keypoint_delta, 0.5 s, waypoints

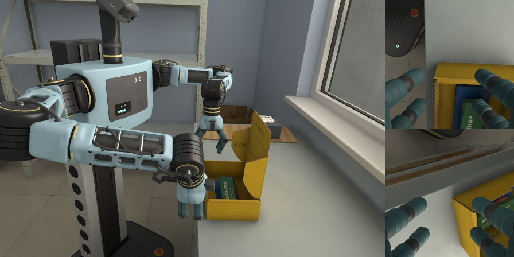R 20 436 548, 11 88 47, 15 -48 86, 46, tips 19 -31 131, 19 31 131, -19 31 131, -19 -31 131. L 78 431 854, 2 100 -1, 100 -1 5, 51, tips 19 33 131, 19 -34 131, -19 -34 131, -19 33 131. Base. Camera 1331, 1 38 92, 100 -3 0

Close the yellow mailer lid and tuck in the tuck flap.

R588549517485484551464454542t500500500i500501500m500500500r500500500 L498404474559475504555511504t500500500m500500500r500500500
